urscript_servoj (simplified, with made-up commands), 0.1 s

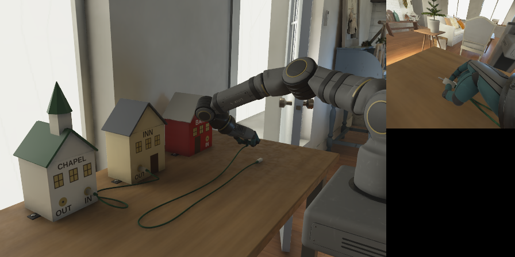R joints 32 75 43 55 101 -104 14, 500 -248 813, 11 -61 -79, -99 -17 0, 1, tips 15 29 90, 16 47 92, 5 38 53. Torso joints 506. Base. Camera 12 768 1181, 56 -79 -27, -82 -58 0
servoj([0.5513, 1.3166, 0.7460, 0.9602, 1.7556, -1.8109, 0.2436])
rq_move(250)
set_thumb([0.015, 0.029, 0.090])
set_index([0.016, 0.047, 0.092])
set_middle([0.005, 0.038, 0.053])
set_torso([0.506])
set_base([0.000, 0.000, 0.0000])

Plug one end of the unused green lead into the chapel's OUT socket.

servoj([0.6183, 1.1281, 0.7872, 1.1363, 1.7638, -1.8208, 0.1762])
rq_move(255)
set_thumb([0.018, 0.050, 0.075])
set_index([0.021, 0.026, 0.074])
set_middle([0.005, 0.038, 0.052])
set_base([0.000, 0.000, 0.0001])
